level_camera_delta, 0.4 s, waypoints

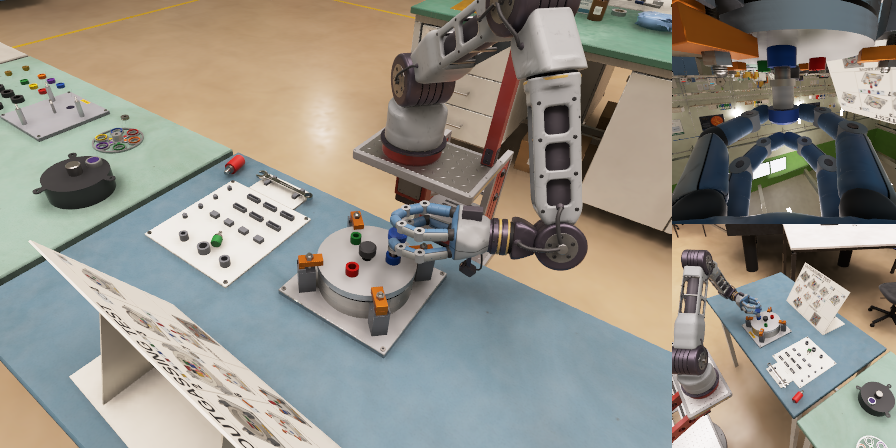R 120 510 602, -96 11 26, -26 0 -97, 26, tips 18 -21 146, 18 21 146, -18 5 145, -18 -5 145. Base. Camera 665, 2 64 77, 100 -2 0

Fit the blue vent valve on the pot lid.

R500506500499500499484t501532482i500456473m500459467r500540468 B500500500
